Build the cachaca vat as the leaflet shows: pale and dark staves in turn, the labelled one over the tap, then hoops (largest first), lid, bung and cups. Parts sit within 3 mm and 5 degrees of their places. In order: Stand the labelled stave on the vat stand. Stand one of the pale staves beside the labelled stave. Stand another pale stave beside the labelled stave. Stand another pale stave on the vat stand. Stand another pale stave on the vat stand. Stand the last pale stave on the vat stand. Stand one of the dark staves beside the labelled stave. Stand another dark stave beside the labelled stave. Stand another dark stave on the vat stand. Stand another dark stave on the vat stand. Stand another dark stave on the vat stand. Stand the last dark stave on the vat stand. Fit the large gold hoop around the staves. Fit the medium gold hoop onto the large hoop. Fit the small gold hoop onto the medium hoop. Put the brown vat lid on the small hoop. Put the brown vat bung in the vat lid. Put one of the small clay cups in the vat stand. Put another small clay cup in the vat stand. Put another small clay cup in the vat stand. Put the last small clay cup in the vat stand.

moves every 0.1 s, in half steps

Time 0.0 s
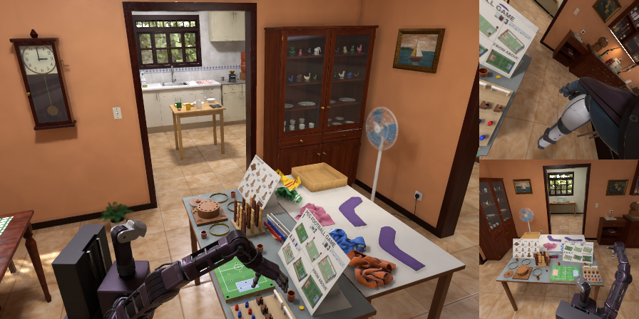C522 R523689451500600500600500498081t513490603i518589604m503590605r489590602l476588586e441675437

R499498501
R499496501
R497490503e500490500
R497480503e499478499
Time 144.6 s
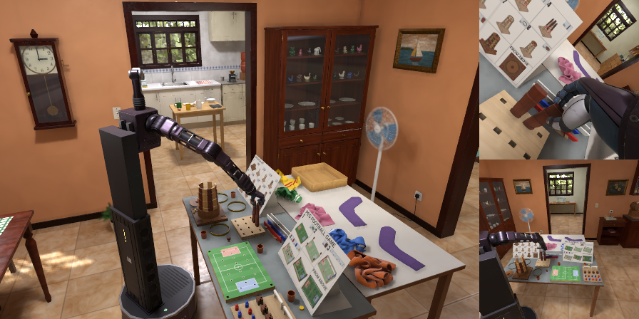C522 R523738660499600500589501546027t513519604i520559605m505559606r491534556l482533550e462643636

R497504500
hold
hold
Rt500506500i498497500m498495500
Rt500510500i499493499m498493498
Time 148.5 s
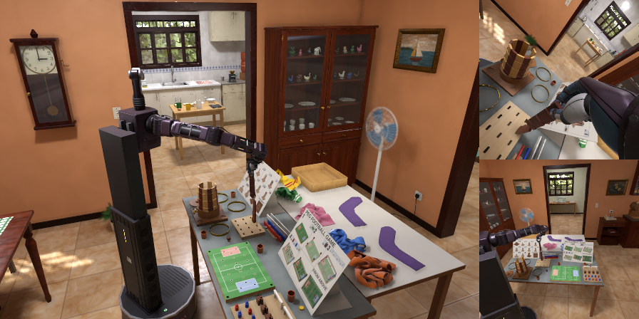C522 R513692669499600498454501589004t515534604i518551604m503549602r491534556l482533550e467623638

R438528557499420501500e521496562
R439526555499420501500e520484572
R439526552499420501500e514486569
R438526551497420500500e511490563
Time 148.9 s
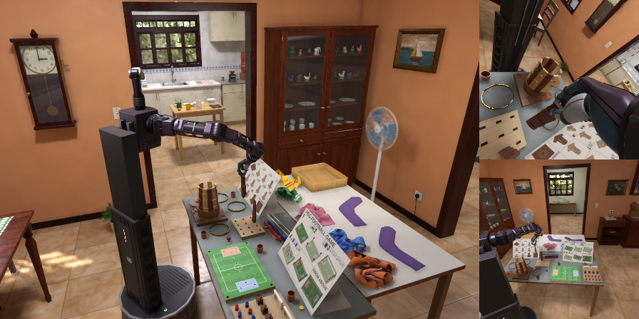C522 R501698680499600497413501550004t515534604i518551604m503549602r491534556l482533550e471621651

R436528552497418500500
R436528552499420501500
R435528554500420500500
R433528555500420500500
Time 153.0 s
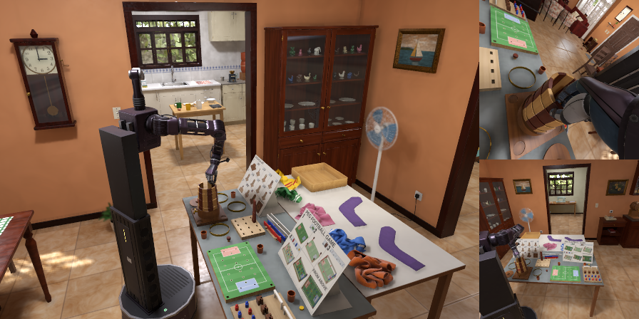C522 R456724708506600499451502413004t515534604i518551604m503549602r491534556l482533550e466629690

R497508500
R497508500
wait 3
Rt500507498i500497499m500497499
R497498500t500501500i500499500m500499500
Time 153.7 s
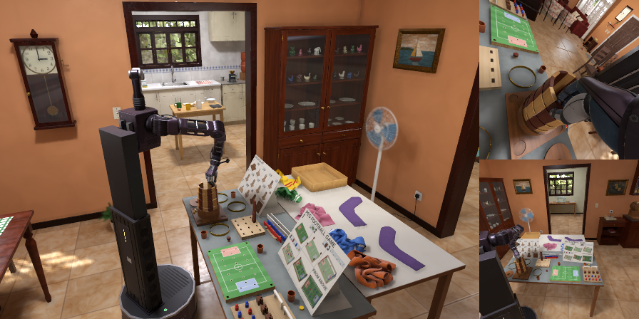C522 R456725708506600499451502413004t515533604i518552604m503549602r491534556l482533550e465630691

Rt500498500i500502500m500502500
R497494500t500496499i500504500m500504500
R497476500t499488499i500509500m500510501
R499458499500504500500t499487500i501509501m501510502
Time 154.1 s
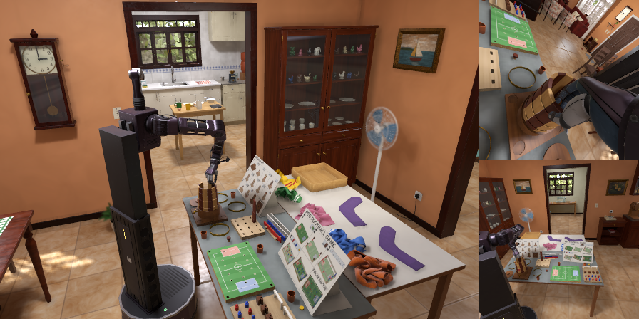C522 R456722708506600499451502413019t514526604i518558604m503556603r491534556l482533550e466628690

R504456496500520500500t499491501i501504501m501505503
R511466491500536500500i501499501m502501502
R528480482500552500500t499499500i501498500
R543492472500564503500
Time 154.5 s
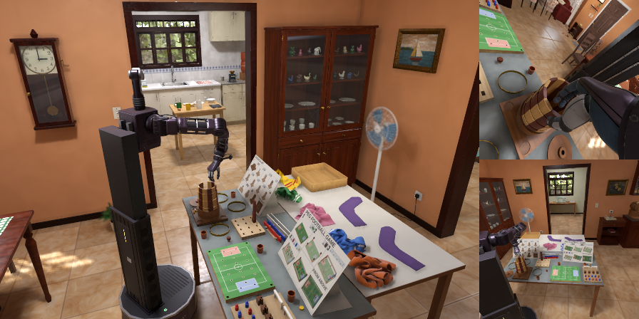C522 R460716706506600497429502430027t513520605i519559605m505559605r491534556l482533550e469624683

R552500466500574503500
R553504468501580501500
R552504469501582499500
R549504469501580499500
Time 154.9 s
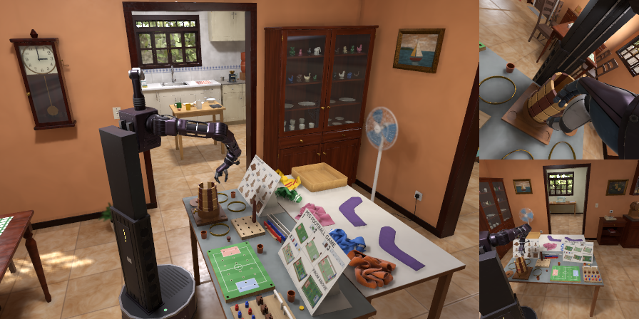C522 R471717699503600495402501479027t513519604i520559605m505559605r491534556l482533550e471627669

R547506471503582500500m500501500
R545506471503580500500
R545506471503582500500
R545506471501580499500
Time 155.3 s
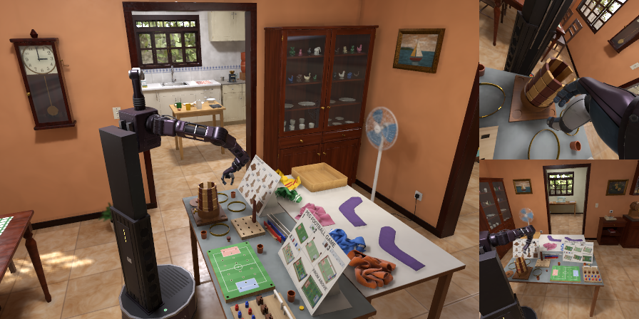C522 R481718693500600496407501536028t513519604i520559605m505560605r491534556l482533550e470629657

R546506472501582499500
R545504473501582499500
R542506474501582499500
R542506474501580499500
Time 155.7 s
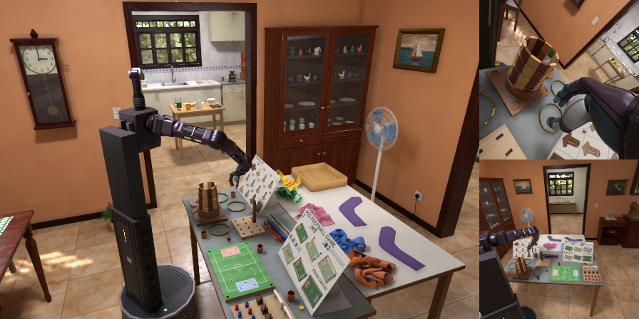C522 R490720688498600497441501581028t513519604i520559605m505560605r491534556l482533550e469630646

R540506472501580499500
R543504472501580499500
R543506472501582499500
R545506473501582496500
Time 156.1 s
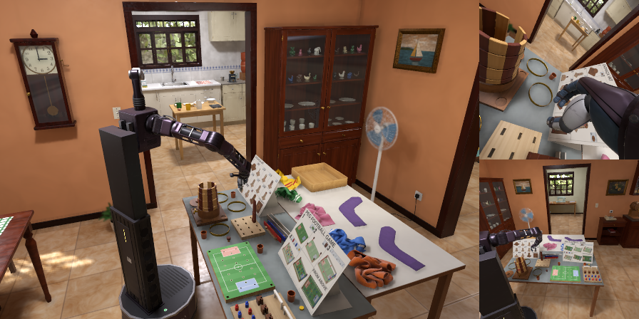C522 R500721682497600499495501600028t513519604i520559605m505560605r491534556l482533550e466630637

R543508472500580497500
R546506472500580497500
R549508469500582497500
R550510471500580497500
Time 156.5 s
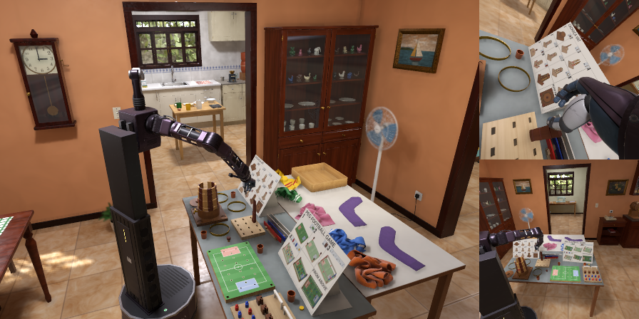C522 R510723676499600500550501587028t513519604i520559605m505560605r491534556l482533550e464629632

R547512473500574497500
R542514476500566497500
R529520484499556499500
R518528492499546499500
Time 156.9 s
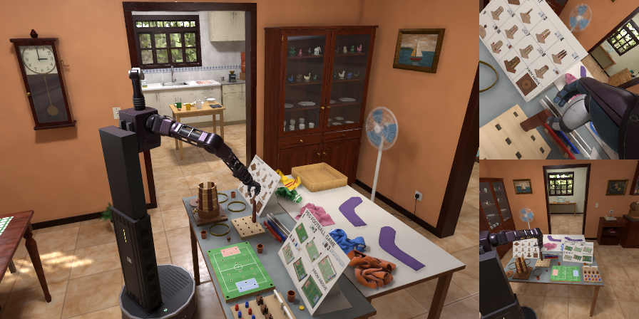C522 R518727671499600501583500556028t513519604i520559605m505560605r491534556l482533550e464631633

R506534500499532499500
R499534501499520499500
R496524502
hold
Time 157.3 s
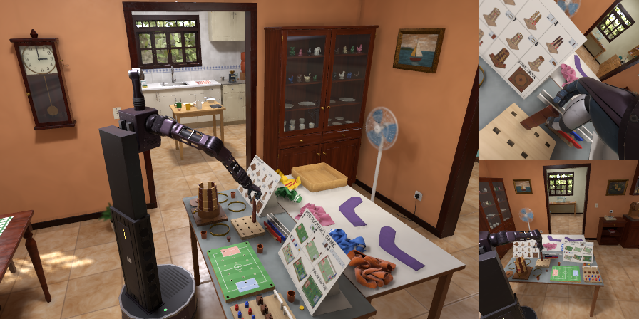C522 R519733671500600500589500545028t513519604i520559605m505560605r491534556l482533550e464636636

hold
hold
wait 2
R499496504
hold
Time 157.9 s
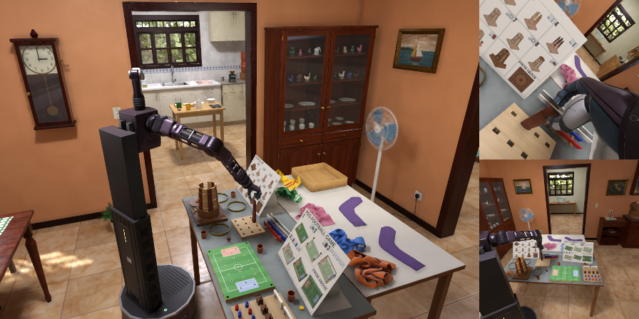C522 R519733671500600500589500546028t513519604i520559605m505560605r491534556l482533550e464636636

R499498504
hold
hold
hold
R499510501
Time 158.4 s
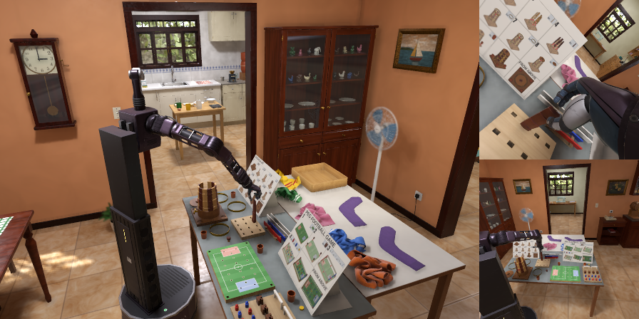C522 R519733671500600500589500546028t513519604i520559605m505560605r491534556l482533550e464636637

R499522501
R497526500
R497522500
R497514500
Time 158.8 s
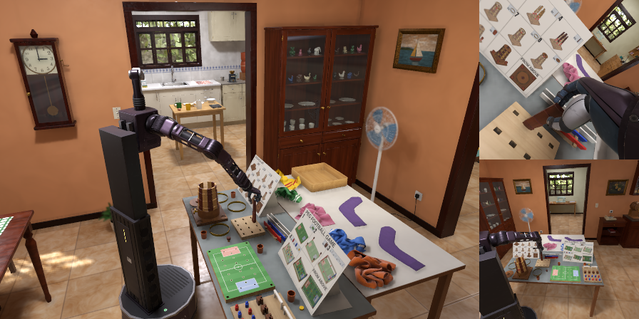C522 R519738671500600500589500546028t513519604i520559605m505560605r491534556l482533550e463641638

hold
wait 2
Rt500507501i499497501m498496501
Rt500509500i499493499m498493498
Rt501511499i499492498m498493497
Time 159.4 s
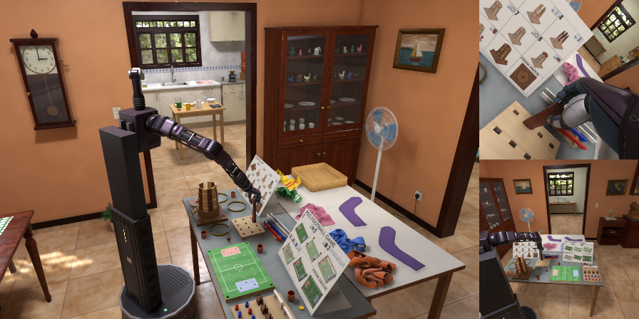C522 R519738671500600500589500546020t513524605i519556606m504556605r491534556l482533550e463642639

Rt502513498i499492498m500493497
Rt502512497i499494498m500494497
Rt502512497i499494498m500494498
Rt502514496i500493498m500494498
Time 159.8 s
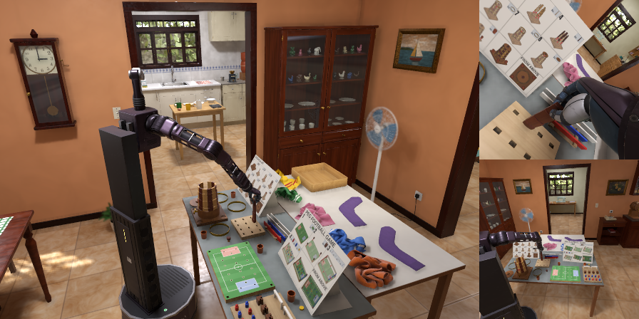C522 R519738671500600500589500546005t514533604i518551604m503550602r491534556l482533550e463642639

Rt501515495i500493498m500494498
Rt500516494
Rt500515494
Ri499492497m501494497
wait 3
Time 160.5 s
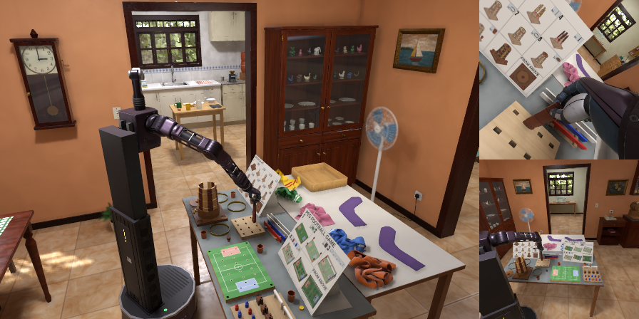C522 R519738671500600500589500546004t514534604i518551604m504550603r491534556l482533550e463642639

R499490501
R499480501
R499466501
R497462500
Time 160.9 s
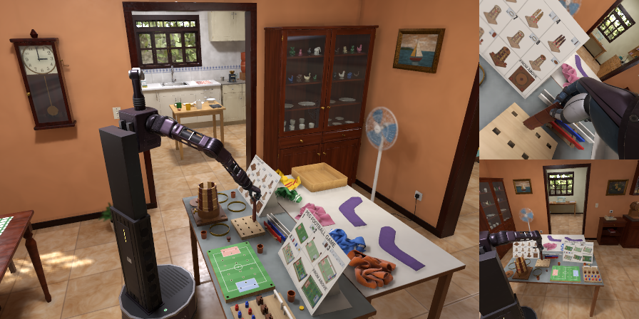C522 R519734671500600500589500546004t514534604i518551604m504549602r491534556l482533550e464638637

R497472500
hold
hold
hold
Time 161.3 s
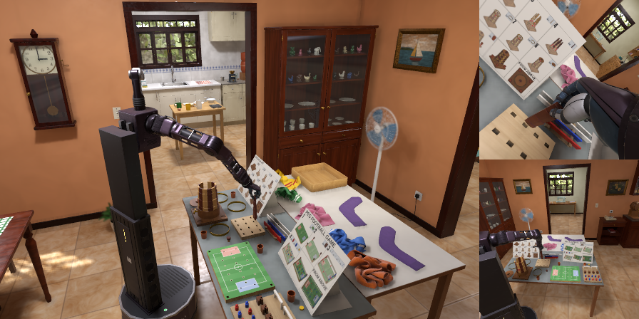C522 R519732671500600500589500546004t514534604i518551604m504549602r491534556l482533550e464635636

hold
R482494519500496500500
R464492540500488500500
R443486562500470500500
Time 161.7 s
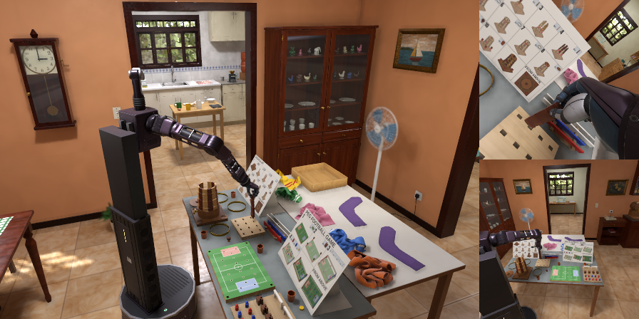C522 R514731676500600500586500551004t514534604i518551604m504549602r491534556l482533550e464634636

R431484578500452500500
R426484584500434500500
R430486579499422501500
R438486571500416503500
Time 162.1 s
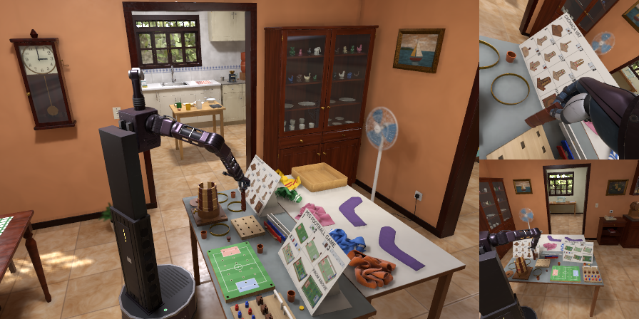C522 R500728692500600499553501585004t514534604i518551604m504549602r491534556l482533550e466632637

R448488561500416503500
R453490552499416501500
R456490549500416500500
R460490545500416500500e508508546
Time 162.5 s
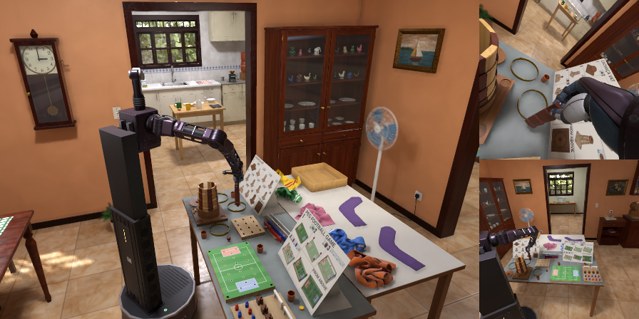C522 R491726703500600499497501600004t514534604i518551604m504549602r491534556l482533550e469629647

R460490542499416501500e507514551
R461492538499416501500e504516554
R464492538499416501500
R464492535497416500500
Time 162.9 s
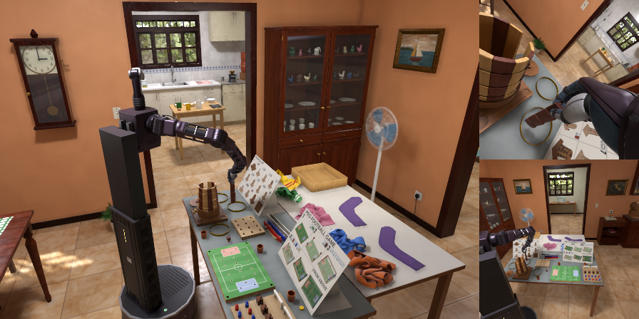C522 R484725710500600499441501581004t514534604i518551604m504549602r491534556l482533550e470632657

R464490532499416499500e499516565
R461492526499416499500
R458492521499416501500
R458492515499416501500
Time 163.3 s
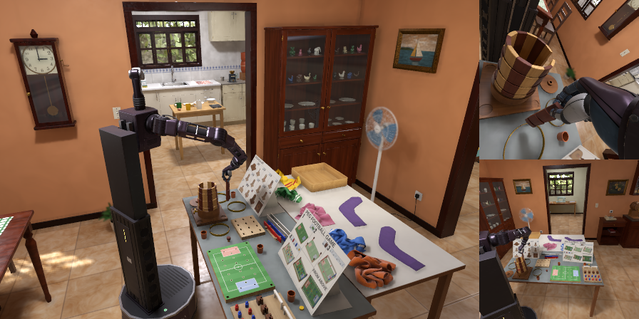C522 R476723715501600499406502534004t514534604i518551604m504549602r491534556l482533550e469634671

R458492512499418499500
R458492509499418499500
R456492508499416499500
R456492505499416499500
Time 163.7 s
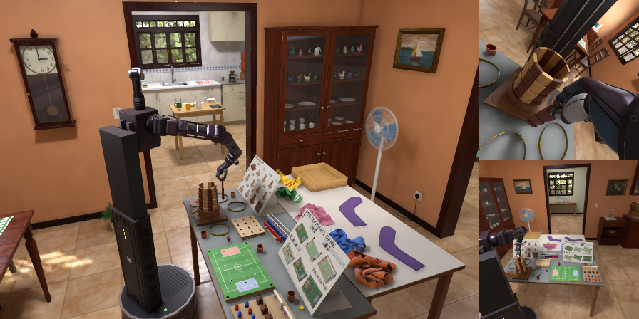C522 R468722717503600500403503476004t514534604i518551604m504549602r491534556l482533550e467634681

R459492502499418499500
R459494502500418500500
R458494504500416500500e488478544
R458494504500416500500
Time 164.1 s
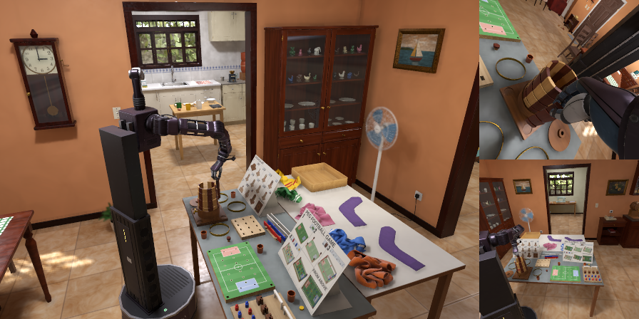C522 R461721718503600502434503425004t514534604i518551604m504549602r491534556l482533550e465630690

R458492504500418497500
R458492504500418497500
R456492502500418500500
R456492502500416500500
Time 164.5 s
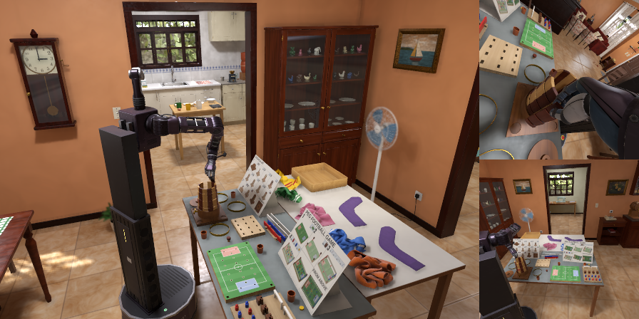C522 R452720718502600504486504401004t514534604i518551604m504549602r491534556l482533550e463626698

R455492504500418500500
R455494504500424500500e476478546
R456494502500432500500e476480543
R459496497500452500500e482492527
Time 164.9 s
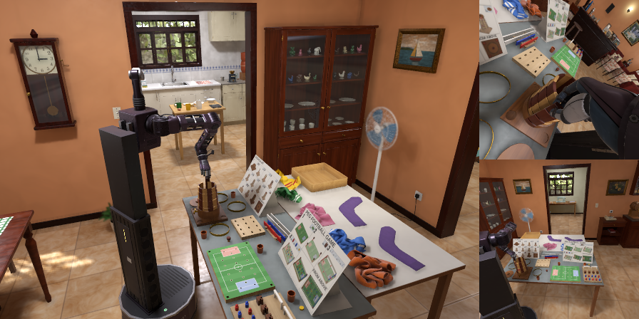C522 R444719719500600505537504407004t514534604i518551604m504549602r491534556l482533550e458622707

R463500490500472500500e489502514
R477506478e496506504
R491510472
R498506482
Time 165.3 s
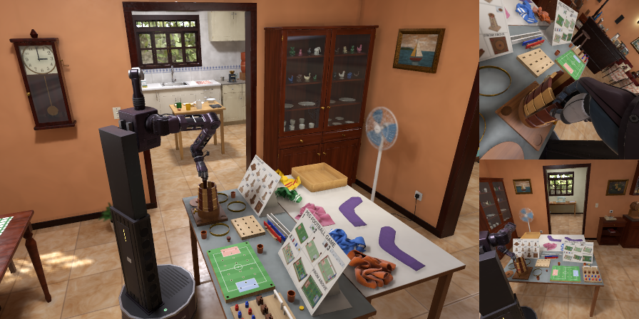C522 R440720715499600505544504410004t514534604i518551604m504549602r491534556l482533550e457622708

R498502493500500500500
hold
hold
hold
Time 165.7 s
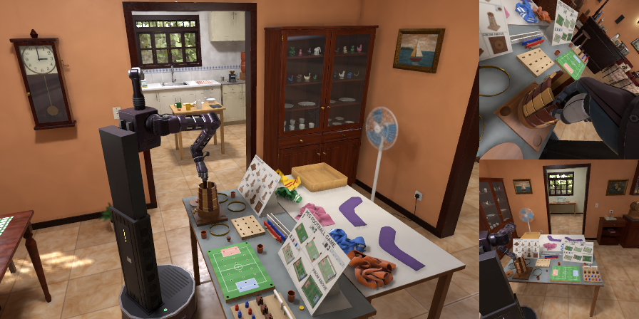C522 R440720714499600505544505411004t514534604i518551604m504549602r491534556l482533550e457622708

hold
R497500497
R497500497
R497500497
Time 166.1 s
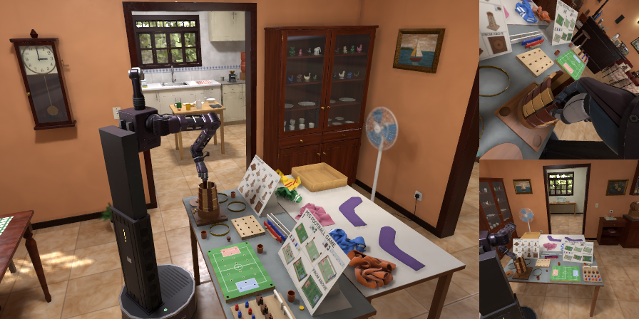C522 R441720714499600505544505410004t514534604i518551604m504549602r491534556l482533550e457623707

hold
hold
R499500499
R500500494
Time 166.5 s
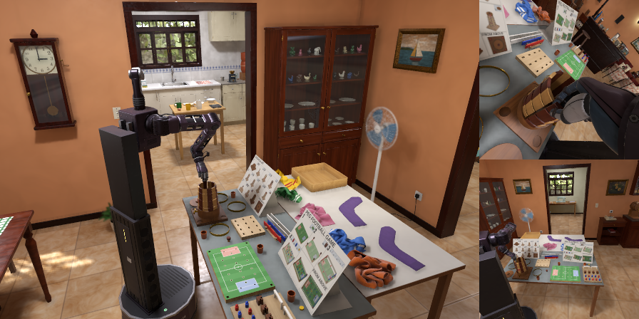C522 R441720714499600505544504410004t514534604i518551604m504549602r491534556l482533550e457623707

R501498493
R501498493
R500498494
R497498494
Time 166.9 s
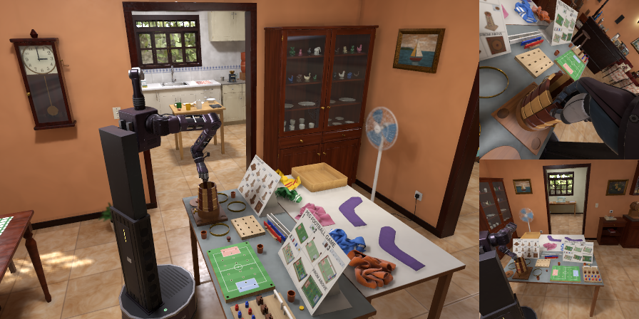C522 R441720712499600505544505411004t514534604i518551604m504549602r491534556l482533550e458622706

R498500496
R498500496
R498502496
R499502499
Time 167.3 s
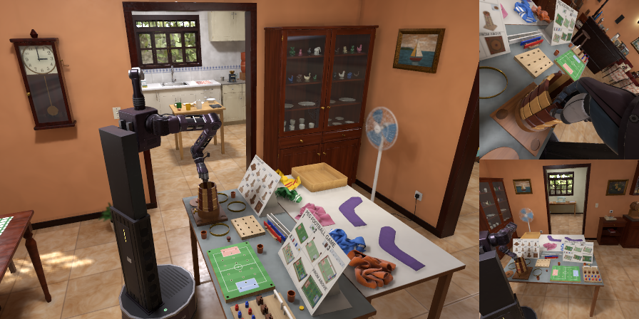C522 R442721711499600505544504410004t514534604i518551604m504549602r491534556l482533550e458623706

R499504499
R497506500
R497508500
R497508500
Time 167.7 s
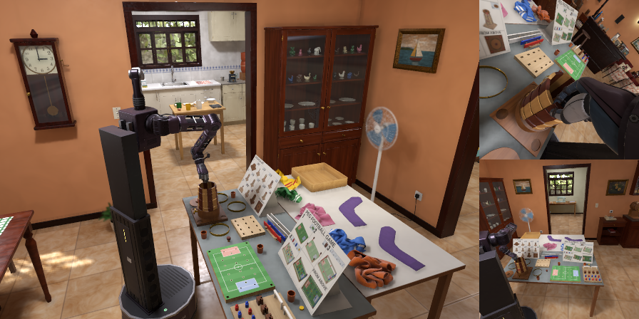C522 R442722711499600505544504410004t514534604i518551604m504549602r491534556l482533550e458624706

R497508500
R497508500
R497510500
R497510500
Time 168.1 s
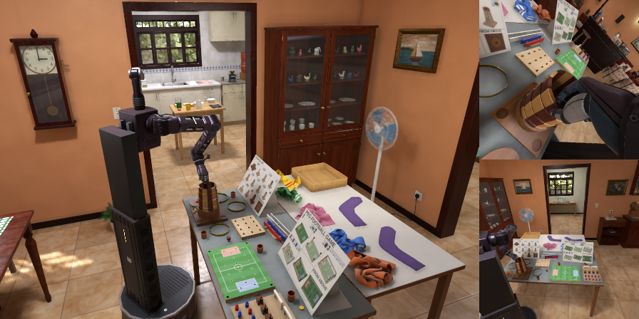C522 R442724711499600505544505410004t514534604i518551604m504549602r491534556l482533550e458625706

R497508500
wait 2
Rt500511496i500494498m500496498
Rt500504499i500498500m500498500
R497498500t500499500i500501500m500501500
R497494500t500497500i500503500m500503500
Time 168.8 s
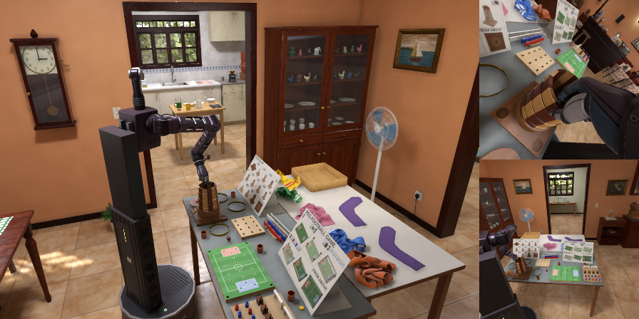C522 R442725711499600505544505410006t514533605i518552604m503550603r491534556l482533550e458626706

R499478501500502500500t500495500i500505500m500505500
R499458501500508500500t499486500i500510501m500511502
R503450503499532501500t499488500i501507501m501508502
R509452503497558503500t499492500i501502501m502503502
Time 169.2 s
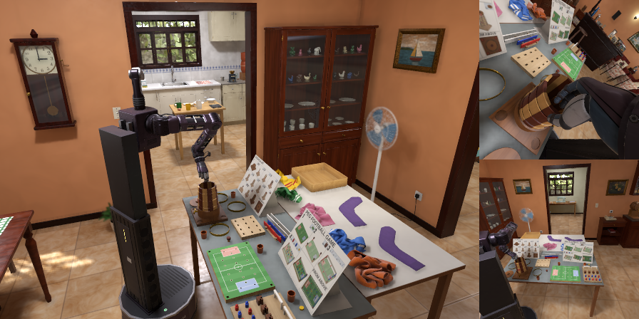C522 R442718711499600505536505407026t514522605i519560605m504559604r491534556l482533550e460621704

R520460505499576504500
R526470508500582506500
R533476509499584507500e524494448
R533482509499584507500e520500453
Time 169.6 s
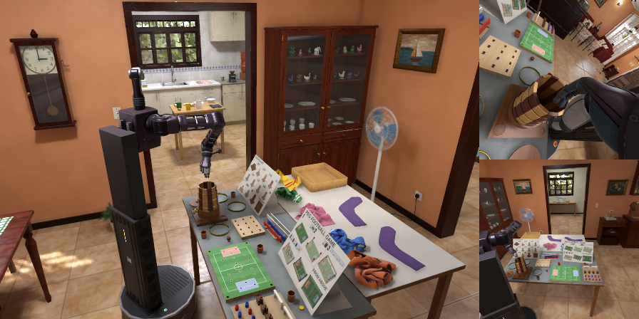C522 R447711713498600504481504402028t513519605i519559606m505559605r491534556l482533550e465618694

R533488509502584504500m500501500
R536492509503584506500
R538494509503584506500
R538498509504580504500
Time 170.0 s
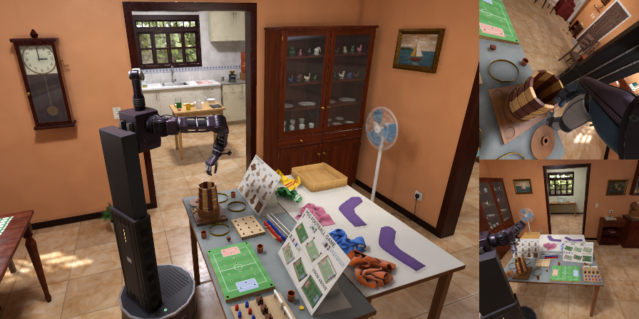C522 R455710715497600507429503430028t513519605i519559606m505560605r491534556l482533550e469620683

R536498509504568501500
R528498508504552501500
R516498507501532501500
hold
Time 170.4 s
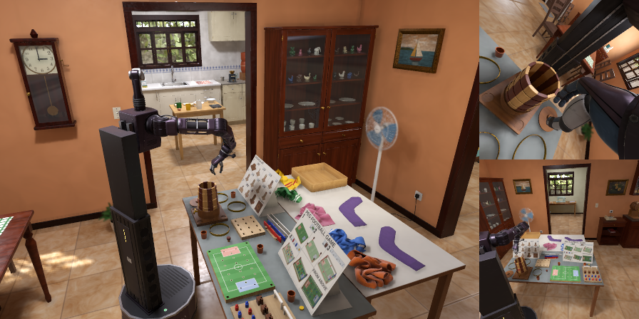C522 R461709717499600510408503462028t513519605i519559606m505560605r491534556l482533550e471622676

R497498500
hold
hold
B500500505
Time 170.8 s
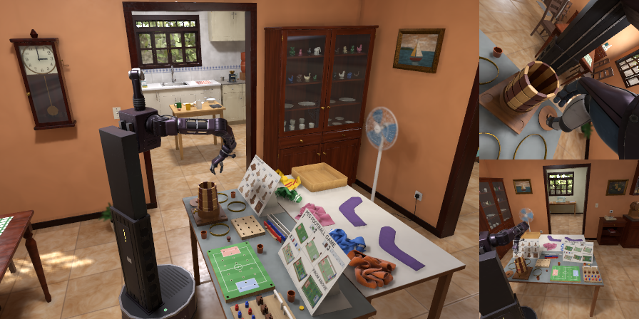C522 R461709717499600509407502462028t513519605i519559606m505560605r491534556l482533550e471622676

B501500518
B502501536
B502502552
B502502560
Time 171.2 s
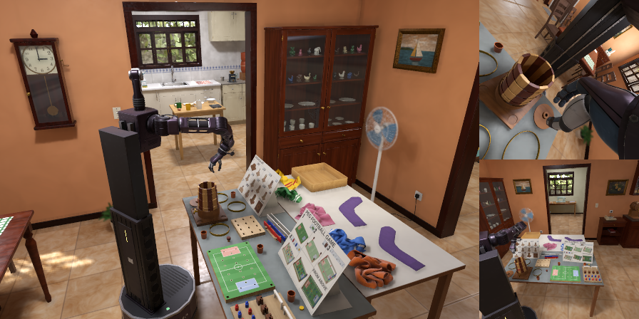C522 R457709727498600509411502454028t513519605i519559606m505560605r491534556l482533550e470622688

B503501562
B503501554
B502501540
B500501523
